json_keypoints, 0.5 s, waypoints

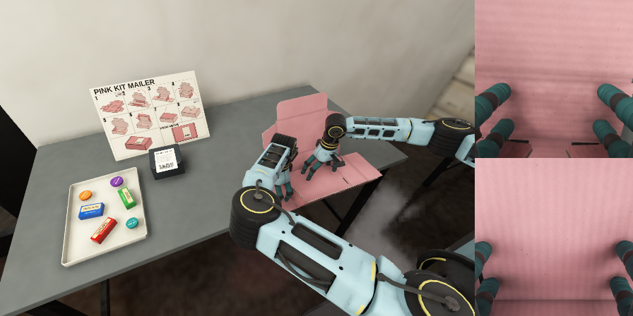R 551 -45 15, 0 0 -100, 1 100 0, 107, tips 19 -62 131, 19 62 131, -19 61 131, -19 -60 131. L 522 174 27, 0 -1 -100, 100 2 0, 74, tips 19 45 131, 19 -45 131, -19 -45 131, -19 45 131. Base. Camera 105 499 701, 65 -27 -70, -39 -92 0
{"right": {"points": [550.7, -45.1, 134.9, 550.2, -108.9, 15.0, 551.7, 18.3, 14.9], "thumb": [18.7, -61.9, 131.5], "index": [18.6, 61.5, 131.1], "middle": [-18.6, 61.4, 131.1], "ring": [-18.6, -60.5, 131.0]}, "left": {"points": [521.8, 175.7, 146.8, 568.5, 175.1, 26.7, 474.6, 173.0, 26.9], "thumb": [18.5, 45.2, 131.0], "index": [18.6, -44.9, 130.9], "middle": [-18.6, -45.4, 131.0], "ring": [-18.6, 45.2, 130.9]}, "base": [0.0, 0.0, 0.000]}

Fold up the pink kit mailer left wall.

{"right": {"points": [540.9, -44.8, 123.4, 542.6, -100.6, 3.2, 538.3, 11.8, 3.6], "thumb": [18.7, -57.5, 132.3], "index": [18.6, 56.0, 132.8], "middle": [-18.6, 59.1, 132.0], "ring": [-18.6, -57.5, 132.4]}, "left": {"points": [484.4, 280.0, 156.1, 498.5, 264.3, 34.4, 460.1, 222.6, 49.5], "thumb": [18.5, 27.8, 115.2], "index": [18.6, -24.2, 113.7], "middle": [-18.6, -24.3, 113.3], "ring": [-18.6, 24.0, 113.3]}, "base": [0.1, 0.0, 0.000]}
